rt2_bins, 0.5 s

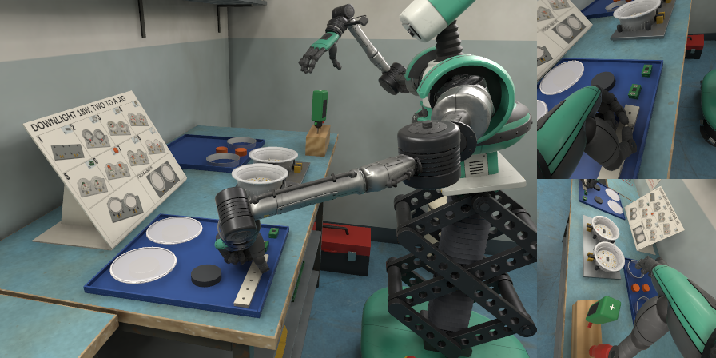R 436 -280 1066, 0 1 -100, 53 85 1, 96, tips 15 -37 106, 21 129 107, 4 131 108, -13 131 104, -31 124 84. L 455 521 788, -29 -23 -93, -63 78 0, 0, tips 17 -35 105, 19 -55 107, 7 -43 72, -10 -40 64, -21 -39 58. Base. Camera 279 1169 1229, 22 -91 -36, -97 -24 0

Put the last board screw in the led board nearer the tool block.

0 128 128 128 128 128 128 0 128 128 128 128 128 128 128 128 128 128 128 128 128 128 128 128 128 128 128 128 128 255 129 127 128 128 129 128 128 127 125 128 128 126 128 127 126 128 128 128
